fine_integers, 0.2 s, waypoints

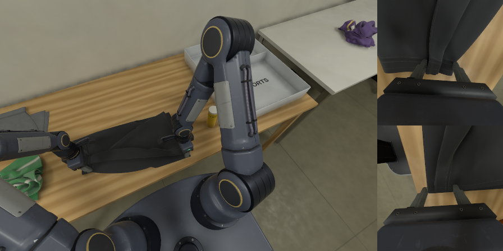R 332 -142 34, 0 0 -100, 100 1 0, 66. L 456 278 27, 0 0 -100, -100 -1 0, 66. Base. Head -25 59. Camera 35 -28 774, 46 -22 -86, -42 -91 0
33229,-14190,3365,22084,22287,11,6557,45598,27837,2686,-22335,22078,-36,6591,0,0,0,-4388,10294

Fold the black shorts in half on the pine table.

33234,-14191,3365,22084,22287,11,6557,44309,27518,2711,-22334,22085,-23,6590,-15,4,0,-4387,10294
